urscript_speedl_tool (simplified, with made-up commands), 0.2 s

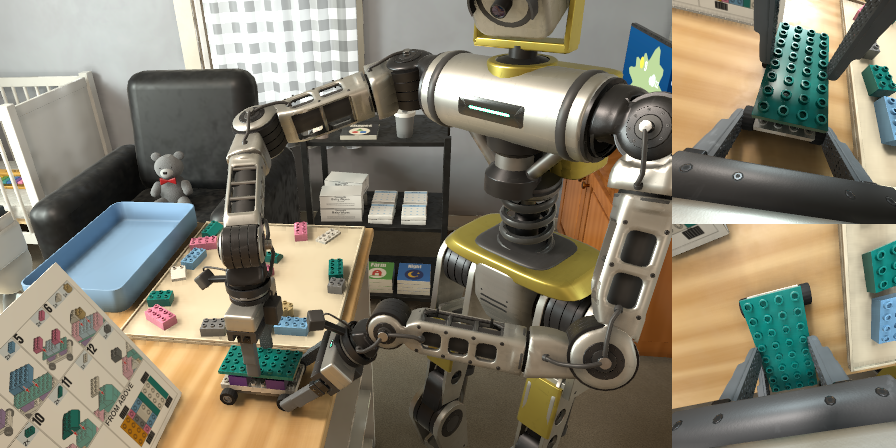R -162 612 706, 0 100 0, 19 0 98, 56. L -105 664 695, -75 65 13, 18 0 98, 89. Base. Camera 686, -3 47 88, 100 6 0

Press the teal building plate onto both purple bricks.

right: speedl(in_tool([0.001, -0.001, 0.058, 0.00, 0.00, 0.00]), a=5)
right: rq_move(147)
left: speedl(in_tool([0.000, 0.000, 0.000, 0.00, 0.00, 0.00]), a=5)
left: rq_move(93)
set_base([0.000, 0.000, 0.00])
